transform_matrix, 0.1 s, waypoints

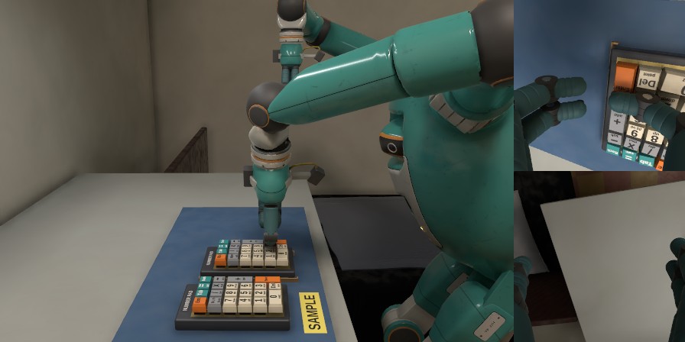R 390 -134 220, 0 0 -100, 0 100 0, 126, tips 0 -75 146, 12 74 147, -12 74 147. L 402 339 51, 4 -32 -95, -10 94 -32, 18, tips 0 16 128, 12 -19 131, -12 -19 131. Camera 337 1071 349, 11 -96 -25, -99 -12 -1
right matrix: -1.000 0.002 0.000 0.390 0.002 1.000 0.002 -0.134 0.000 0.002 -1.000 0.220; gripper: 0.126; thumb: 0.000 -0.075 0.146; index: 0.012 0.074 0.147; middle: -0.012 0.074 0.147
left matrix: -0.995 -0.095 0.038 0.402 -0.102 0.942 -0.321 0.339 -0.005 -0.323 -0.946 0.051; gripper: 0.018; thumb: 0.000 0.016 0.128; index: 0.012 -0.019 0.131; middle: -0.012 -0.019 0.131

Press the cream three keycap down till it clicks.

right matrix: -1.000 0.002 0.000 0.392 0.002 1.000 0.001 -0.133 0.000 0.001 -1.000 0.221
left matrix: -0.995 -0.093 0.028 0.395 -0.097 0.934 -0.344 0.342 0.006 -0.345 -0.939 0.088; gripper: 0.052; thumb: 0.000 0.040 0.134; index: 0.012 -0.034 0.135; middle: -0.012 -0.034 0.135
